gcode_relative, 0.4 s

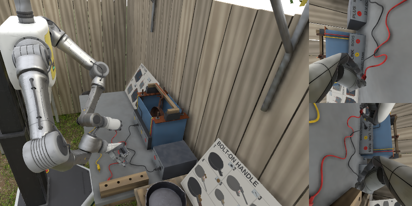R 416 -388 78, 45 -54 -71, 77 63 0, 0, tips 17 40 135, 17 61 135, 6 47 80, -11 43 71. L 435 -96 78, 26 66 -70, -93 37 0, 1, tips 16 -38 135, 20 -62 137, 7 -49 66, -12 -48 59. Base. Camera 216 -1111 918, 36 77 -52, 93 -37 9

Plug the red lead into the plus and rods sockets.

T1 G91 G1 X-18.6 Y-4.2 Z1.3 A-0.2 B-0.1 C-13.3 S13.6
T1 M100 (thumb) -1.1 -5.7 -0.1
T1 M100 (index) -0.3 5.2 -0.2
T2 G91 G1 X16.7 Y-26.0 Z0.8 A-0.1 B-0.1 C-14.3 S0.0
T2 M100 (thumb) 1.9 -9.3 -5.2
T2 M100 (index) 2.3 8.5 -5.2
T2 M100 (middle) 0.0 1.0 0.7
